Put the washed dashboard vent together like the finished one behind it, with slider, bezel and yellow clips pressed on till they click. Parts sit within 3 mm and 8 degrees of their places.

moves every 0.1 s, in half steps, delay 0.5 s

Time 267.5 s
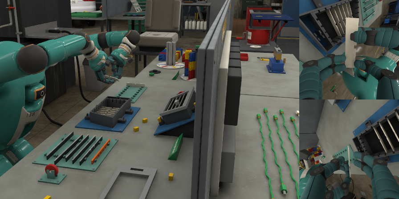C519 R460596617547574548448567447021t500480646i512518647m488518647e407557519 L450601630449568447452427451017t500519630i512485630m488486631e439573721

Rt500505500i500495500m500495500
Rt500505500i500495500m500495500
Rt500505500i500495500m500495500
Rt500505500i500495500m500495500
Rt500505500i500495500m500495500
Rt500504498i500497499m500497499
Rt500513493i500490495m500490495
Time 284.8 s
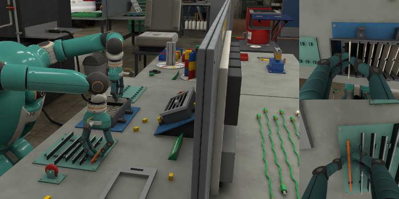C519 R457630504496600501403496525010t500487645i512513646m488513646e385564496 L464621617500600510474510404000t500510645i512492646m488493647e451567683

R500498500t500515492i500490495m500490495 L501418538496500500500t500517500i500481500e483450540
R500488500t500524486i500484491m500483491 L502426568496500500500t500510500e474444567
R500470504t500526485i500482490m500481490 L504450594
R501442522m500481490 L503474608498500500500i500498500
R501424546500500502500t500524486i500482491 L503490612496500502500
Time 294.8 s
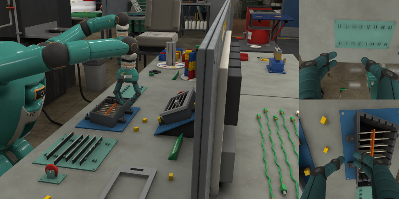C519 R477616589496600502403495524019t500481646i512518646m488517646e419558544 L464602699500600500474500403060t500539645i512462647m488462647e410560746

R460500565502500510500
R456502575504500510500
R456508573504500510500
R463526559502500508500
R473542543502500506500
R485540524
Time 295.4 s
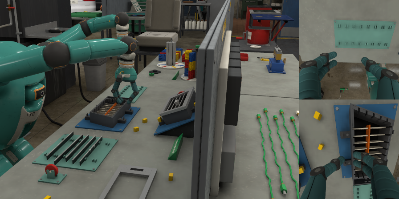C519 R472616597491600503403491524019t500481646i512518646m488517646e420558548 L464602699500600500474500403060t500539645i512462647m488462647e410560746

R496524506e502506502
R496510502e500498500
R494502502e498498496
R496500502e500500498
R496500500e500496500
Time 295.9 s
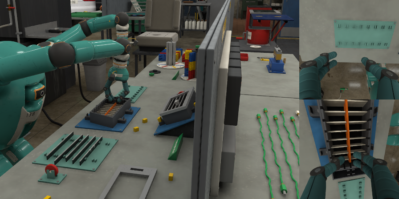C519 R462622613484599505404483524019t500481646i512518646m488517646e422562554 L464602699500600500474500403060t500539645i512462647m488462647e410560746

Re500496500
R498502500
hold
R500500500
R504496498
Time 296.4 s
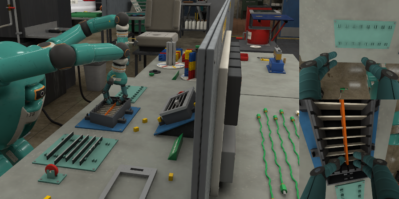C519 R461624614484599505404483524019t500481646i512518646m488517646e422561554 L464602699500600500475500403060t500539645i512462647m488462647e410560746

R506492498
R504478498500500498500
R506464492498500496500
R527462461498500492500
R548470425498500490500
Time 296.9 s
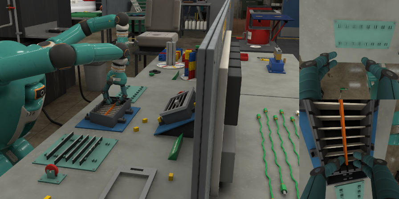C519 R460624614484599506404483524019t500481646i512518646m488517646e422561553 L464602699500600500474500403060t500539645i512462647m488462647e410560746

R558484405496500490500
R556496409496500492500
R542500433498500492500
R525500461498500494500
R510500482498500496500
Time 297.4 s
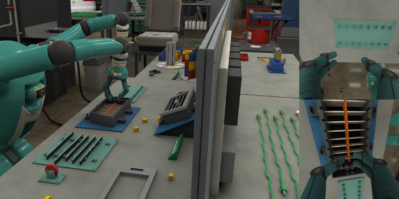C519 R465617608488599505404488524019t500481646i512518646m488517646e420557550 L464602699500600500474500403060t500539645i512462647m488462647e409560746

hold
hold
R494500514500500502500
R483500528502500504500
R471500549502500508500
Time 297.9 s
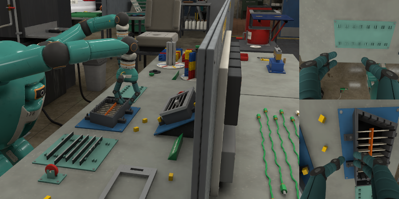C519 R477616590495600503403495524019t500481646i512518646m488517646e419558544 L464602699500600500474500403060t500539645i512462647m488462647e409560746

R460500565502500510500
R456502575502500510500
R456508573502500510500
R463526559502500508500
R473542543502502506500
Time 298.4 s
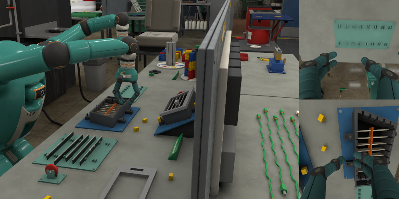C519 R474616593493600503403493524019t500481646i512518646m488517646e420558546 L464602699500600500474500403060t500539645i512462647m488462647e410560746

R485540524502502504500
R496524508
R498510500
R494504500
R494500500
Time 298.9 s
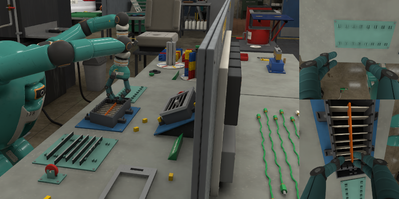C519 R463619612485599505404484524019t500481646i512518646m488517646e422560554 L464602699500600500474500403060t500539645i512462647m488462647e410560746

R496500502
R498500502
R498500500
R498500500
hold
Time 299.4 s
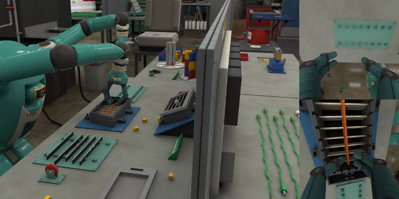C519 R461624614484599505405483525019t500481646i512518646m488517646e422562554 L464602699500600500474500403060t500539645i512462647m488462647e409560746

R504498500
R508492498
R506476498500500498500
R506464492498500494500
R525464459498500492500
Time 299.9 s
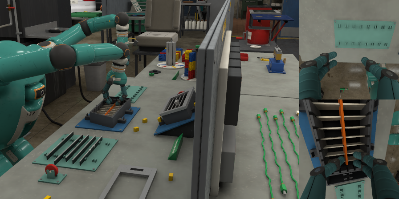C519 R460624614484599505405483525019t500481646i512518646m488517646e422562553 L464602699500600500474500403060t500539645i512462647m488462647e409560746

R548470423498500490500
R558484405498500490500
R556496409498500492500
R540500435498500492500
R523500463496500492500e494492488
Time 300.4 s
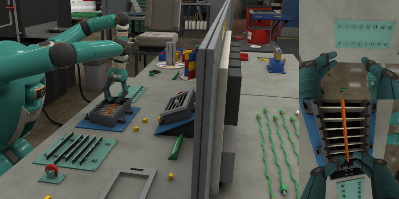C519 R462619612487599505404486524019t500481646i512518646m488517646e421558552 L464602699500600500474500403060t500539645i512462647m488462647e409560746

R510500484
R504498496
hold
hold
R492500512500500502500
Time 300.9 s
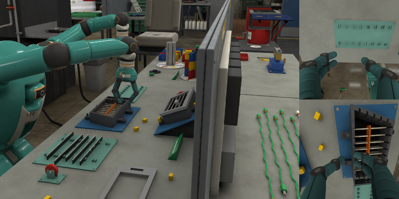C519 R476616591495600503403494525019t500481646i512518646m488517646e419558544 L464602699500600500474500403060t500539645i512462647m488462647e410560746

R483500528502498506500
R471500549502498508500
R460502565502500510500
R454502573504500510500
R456508573504500510500
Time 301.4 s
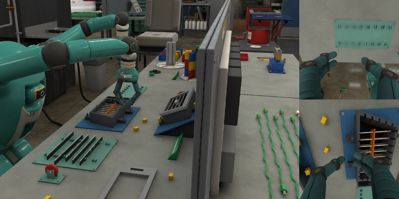C519 R477616590496600502403495525019t500481646i512518646m488517646e419558544 L464602699500600500475500403060t500539645i512462647m488462647e410560746

R462526561502500508500
R473542543502500506500
R485540522
R496526506
R496512502
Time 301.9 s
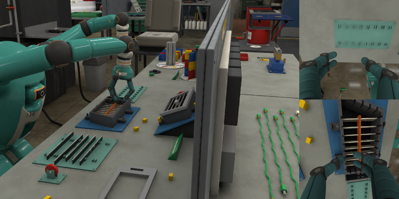C519 R467616605488599504404487524019t500481646i512518646m488517646e421558552 L464602699500600500474500403060t500539645i512462647m488462647e410560746

R494502502
hold
R496498500
R496500500
hold
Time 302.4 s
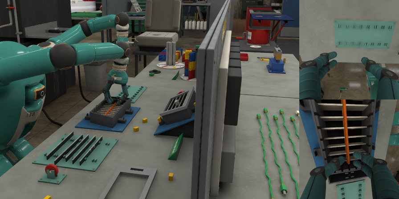C519 R461624613484599505404483524019t500481646i512518646m488517646e422562554 L464602699500600500474500403060t500539645i512462647m488462647e410560745

hold
hold
R504498500
R506492498
R504476498500500498500
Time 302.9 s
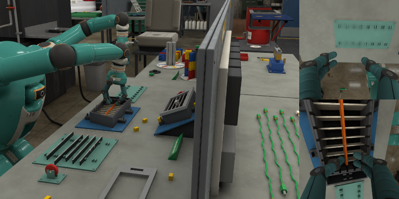C519 R460624614484599505404483524019t500481646i512518646m488517646e422561553 L464602699500600500474500403060t500539645i512462647m488462647e410560746

R506464492498500496500
R525464459498500494500
R548472423498500492500
R560484407496500490500
R556496411496500490500
R542500435498500492500
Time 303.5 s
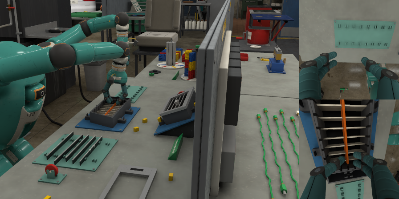C519 R461621613485599505404484524019t500481646i512518646m488517646e421559553 L464602699500600500474500403060t500539645i512462647m488462647e410560746

R525500461498500494500
R510500482
R502500496
R500500500500500498500
hold
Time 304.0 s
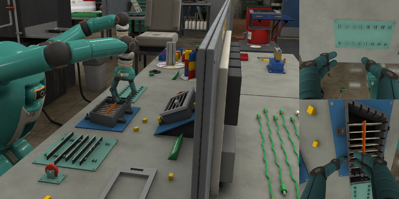C519 R474616593493600503403492524019t500481646i512518646m488517646e420559545 L464602699500600500474500403060t500539645i512462647m488462647e410560746

hold
R488500516
R473500533
R459500547
R451502557e496482508
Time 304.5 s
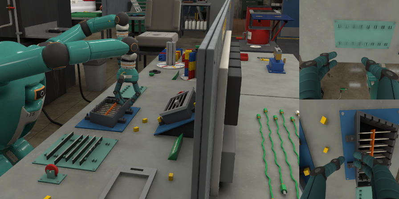C519 R477616590496600503403495524019t500481646i512518646m488517646e419559544 L464602699500600500474500403060t500539645i512462647m488462647e410560746

R446506563
R449510559
R467518539
R486520518
R496514504
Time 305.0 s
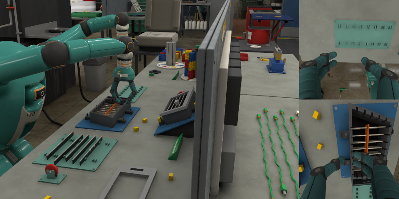C519 R470616597496600502403496524019t500481646i512518646m488517646e418556544 L464602699500600500474500403060t500539645i512462647m488462647e410560746

hold
hold
R500500500
R500500500500500502500
R500502500504500512500
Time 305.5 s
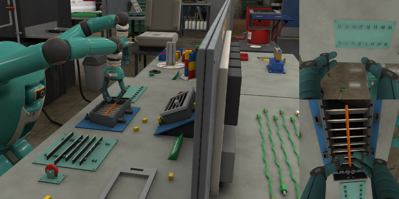C519 R461619608496600502403495524019t500481646i512518646m488517646e419556547 L464602699500600500474500403060t500539645i512462647m488462647e410561745

R500506502507500524500
R500508502507500530500
R500508502507500528500
R500512500506500516500
R500518500
R500516500
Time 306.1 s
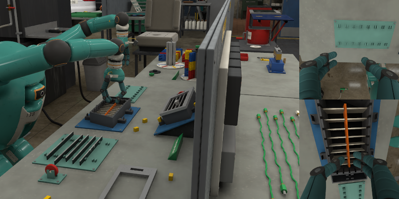C519 R460620608487599505404486524019t500481646i512518646m488517646e420558548 L464602699500600500474500403060t500539645i512462647m488462647e410560746

R500512500498500500500
R498508502
R494504502
R494500500
R496500500
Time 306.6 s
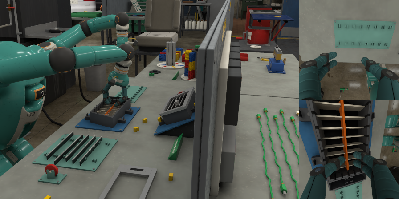C519 R460624608474596509407472523019t500481646i512518646m488517646e422564551 L464602699500600500474500403060t500539645i512462647m488462647e410560745

hold
hold
R502500500
R504496498
R504494498
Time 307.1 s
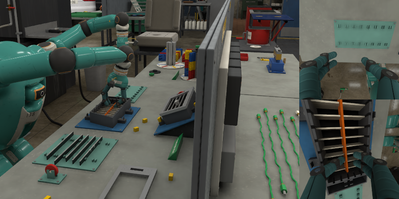C519 R459625609474596508407472523019t500481646i512518646m488517646e422564551 L464602699500600500474500403060t500539645i512462647m488462647e410560746

R504488500
R502474500500500496500
R504462494498500490500
R525464469496500486500
R549474443494500484500
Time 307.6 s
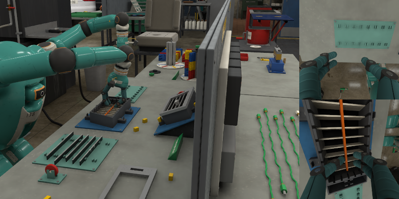C519 R460624608474596508407472523019t500481646i512518646m488517646e422564551 L464602699500600500474500403060t500539645i512462647m488462647e410560746

R562486429494502482500
R560496429496500482500
R545500445496500484500
R529500467496500488500
R512500486
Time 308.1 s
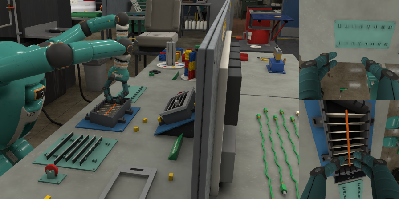C519 R465616602483598506405482524019t500481646i512518646m488517646e420559548 L464602699500600500474500403060t500539645i512462647m488462647e410560746

hold
hold
hold
R494500488t500506500i500496500m500495500
R489500470
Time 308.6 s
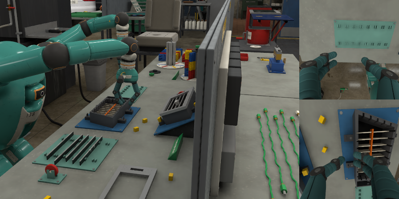C519 R476616590495600503403494524019t500481646i512518646m488517646e419559544 L464602699500600500474500403060t500539645i512462647m488462647e410560746

R480500437i500496500m500495500
R468500411t500503499i500498500m500498500e464486423
R463500397t500510496i500493498m500493498
R463498395500500502500t500503499i500499500m500498500
R465500395t500498501i500499501m500500501
R465500395t500495502i500501501m500503501
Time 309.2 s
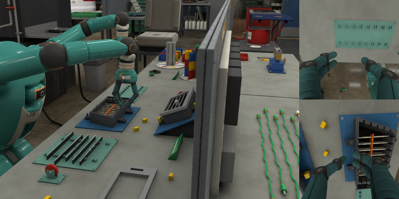C519 R474616583495600503403495524010t500486646i512514646m488513647e417558537 L464602699500600500474500403060t500539645i512462647m488462647e410560746

R463500393500500502500m500502500
R463500393
R463500395500500502500
R465500397e445498457
R465502397500500502500
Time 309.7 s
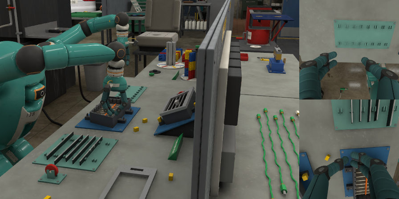C519 R463616551495600503403494524006t500488645i512512647m488511647e403557514 L464602699500600500474500403060t500539645i512462647m488462647e410560746

R465508397
R466526403
R472540415498500502500
R483542448
R494532482
